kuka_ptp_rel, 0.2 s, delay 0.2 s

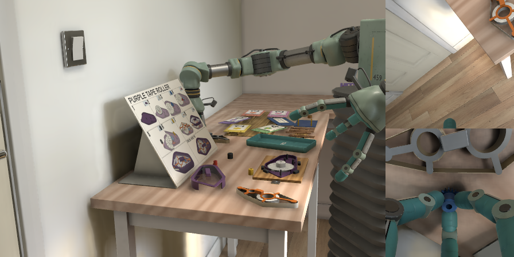R joints 65 61 -65 60 -134 105 79, 504 -571 22, 0 0 -100, 43 90 0, 13, tips 0 -16 146, 12 7 146, -12 7 146. L joints 31 58 -9 121 -126 89 -126, 505 279 203, 57 -52 -64, -72 -69 -8, 142, tips 0 82 147, 71 -41 147, -71 -41 147. Torso joints 332. Base. Camera 1013 1015 441, -30 -93 -23, -95 31 -4

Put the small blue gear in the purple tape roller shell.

R: PTP_REL {A1 1.97, A2 1.05, A3 -0.67, A4 2.11, A5 -0.65, A6 2.50, A7 0.01}
R: GRIP(0.0)
R: SET_index({index_x -0.5, index_y -1.1, index_z 0.2})
R: SET_middle({middle_x 1.1, middle_y -0.9, middle_z -1.1})
